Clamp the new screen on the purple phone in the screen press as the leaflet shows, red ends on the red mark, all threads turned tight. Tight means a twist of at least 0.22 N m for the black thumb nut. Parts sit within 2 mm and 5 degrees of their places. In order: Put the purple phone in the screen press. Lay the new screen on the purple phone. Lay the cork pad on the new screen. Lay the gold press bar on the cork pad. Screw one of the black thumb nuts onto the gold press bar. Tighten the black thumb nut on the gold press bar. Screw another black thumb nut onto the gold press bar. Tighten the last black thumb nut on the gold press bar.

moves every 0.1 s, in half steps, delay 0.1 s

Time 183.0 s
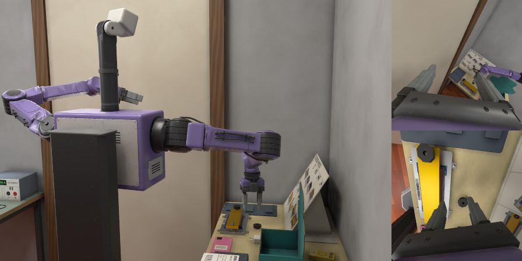C508 R558642648500600500600500509050e558559568 L434529706591532524532480407094e315525647

R519528462500382500500
R516524467500402500500
R510516478500436500500
hold
hold
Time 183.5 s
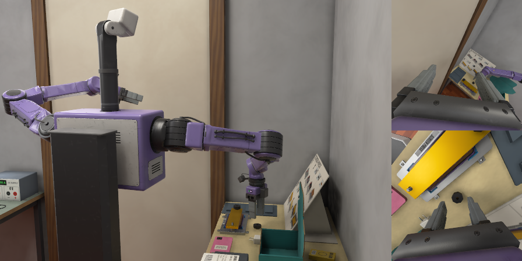C508 R561647640500600500561500579050e558558564 L434529706591532524532480407094e315525647

hold
hold
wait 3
R500502500
hold
hold
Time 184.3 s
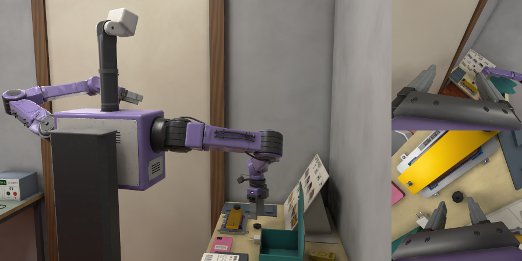C508 R562648640500600500557499582050e558557564 L434529706591532524532480407094e315525647

hold
hold
R503524500
R505546503500502500500
R505564503
R504562504
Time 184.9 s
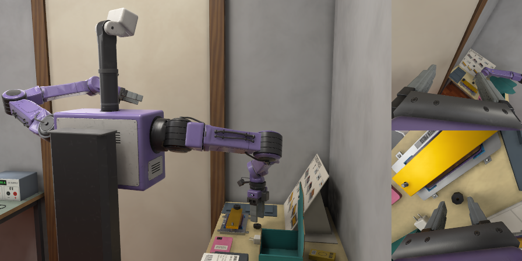C508 R562652640500600500557500582050e558558565 L434529706591532524532480407094e315525647

R501550501
R501532501500500500500
hold
hold
hold
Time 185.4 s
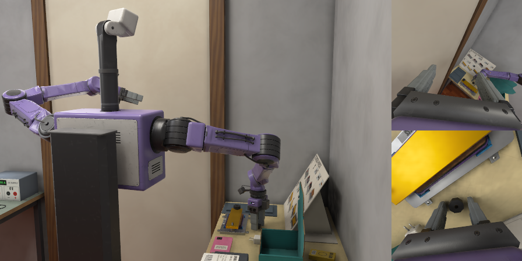C508 R562660641500600500558500582050e557562569 L434529706591532524532480407094e315525647

R500500500500500500474
hold
hold
hold
hold
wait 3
